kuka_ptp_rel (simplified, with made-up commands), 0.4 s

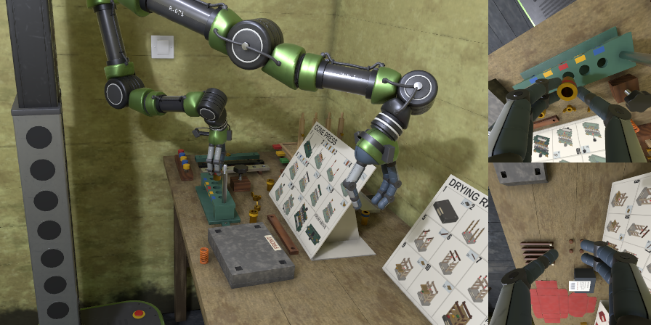R joints 42 64 22 -28 -115 -47, 530 -683 286, 0 0 -100, 100 0 0, 34, tips 0 -26 146, 12 25 147, -12 25 147. L joints -50 7 92 -38 -105 -83, 395 -62 125, -2 -4 -100, 58 81 -4, 20, tips 0 17 145, 12 -20 147, -12 -20 147. Torso joints 762. Base. Camera -29 -1431 700, 33 87 -36, 94 -33 5

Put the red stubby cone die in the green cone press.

R: GRIP(34.6)
L: PTP_REL {A1 0.00, A2 0.25, A3 -1.21, A4 0.21, A5 0.46, A6 0.39}
L: GRIP(5.0)
